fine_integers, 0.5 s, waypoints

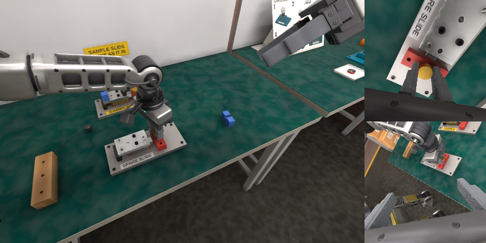R 386 -179 1152, 6 74 -67, 84 -40 -36, 110. L 470 39 872, 0 0 -100, 79 61 0, 23. Base. Camera 119 -8 1285, 68 -7 -73, -10 -100 0
38636,-17877,115230,-20963,-11186,-5690,11000,46978,3891,87170,13847,28185,-1,2314,0,0,0

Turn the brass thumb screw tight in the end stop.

38661,-17888,115211,-20963,-11183,-5686,11000,47075,3879,87185,13873,28173,0,3814,-17,0,1
